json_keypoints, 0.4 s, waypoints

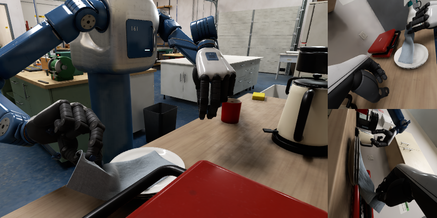R 648 -578 116, 95 -22 -22, 30 75 58, 0, tips 17 54 178, 34 68 177, 4 73 179, -15 61 79, -31 59 72. L 687 -213 133, 2 -2 -100, -73 68 -3, 25, tips 21 -44 177, 33 -90 178, 9 -90 178, -14 -57 94, -30 -56 85. Camera 989 -747 344, -62 71 -32, 75 66 0
{"right": {"points": [533.4, -551.8, 142.1, 644.6, -585.1, 110.1, 650.7, -570.1, 121.7], "thumb": [17.3, 53.5, 177.7], "index": [34.0, 68.2, 177.5], "middle": [4.0, 72.8, 178.9], "ring": [-14.6, 60.8, 79.3], "little": [-31.1, 59.2, 71.9]}, "left": {"points": [684.6, -210.2, 253.1, 671.1, -197.9, 132.4, 703.7, -228.4, 133.9], "thumb": [21.1, -43.7, 176.8], "index": [33.4, -89.6, 178.3], "middle": [8.9, -89.7, 178.0], "ring": [-13.8, -57.1, 93.7], "little": [-30.3, -55.5, 84.6]}}

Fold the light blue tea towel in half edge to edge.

{"right": {"points": [531.5, -545.1, 145.7, 646.0, -573.2, 121.1, 650.2, -554.8, 127.9], "thumb": [25.4, 92.2, 162.0], "index": [28.7, 53.4, 171.4], "middle": [7.1, 56.6, 170.0], "ring": [-15.0, 61.3, 79.0], "little": [-30.0, 58.2, 73.2]}, "left": {"points": [684.2, -210.2, 252.3, 670.6, -197.7, 131.6, 703.4, -228.4, 133.1], "thumb": [21.2, -43.4, 176.9], "index": [33.2, -90.3, 178.6], "middle": [8.9, -90.2, 178.1], "ring": [-13.8, -57.1, 93.8], "little": [-29.5, -55.8, 84.9]}}
